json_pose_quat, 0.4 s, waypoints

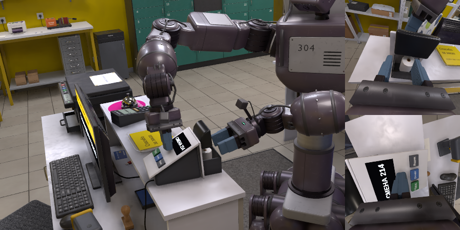R 695 -349 99, 19 18 -97, 67 -74 0, 0. L 619 -217 85, 59 -76 -28, -79 -61 0, 46. Camera 1548 104 585, -83 -42 -38, -42 91 -8
{"right": {"position": [0.695, -0.349, 0.099], "rotation": [0.049, -0.925, -0.355, -0.122], "gripper": 0.000}, "left": {"position": [0.619, -0.217, 0.085], "rotation": [0.265, 0.718, -0.351, 0.540], "gripper": 0.046}}

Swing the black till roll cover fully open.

{"right": {"position": [0.695, -0.351, 0.071], "rotation": [0.047, -0.925, -0.358, -0.120]}, "left": {"position": [0.615, -0.227, 0.083], "rotation": [0.212, 0.788, -0.384, 0.431]}}
